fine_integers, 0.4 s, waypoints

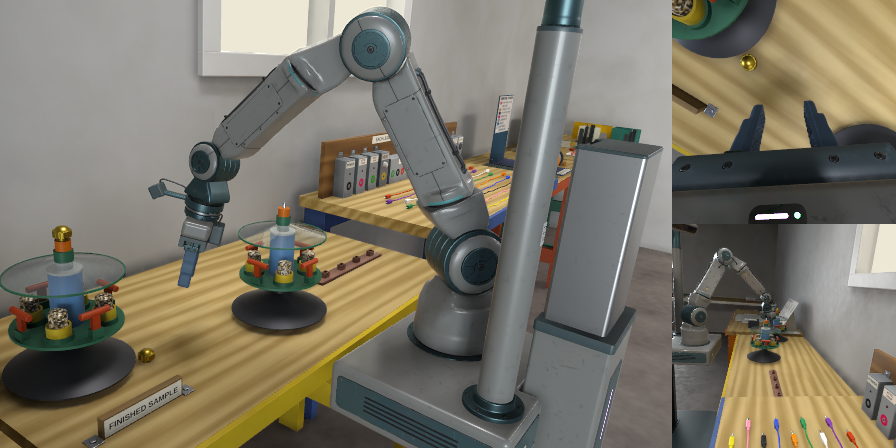R 497 243 147, 17 15 -98, 66 -75 0, 42. Base. Camera -296 884 570, 56 -78 -29, -80 -60 7
49731,24273,14690,-28478,-10825,-3181,4233,0,0,0

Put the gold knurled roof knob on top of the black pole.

49981,31837,5319,-25012,-15231,-4366,4233,7,0,-2
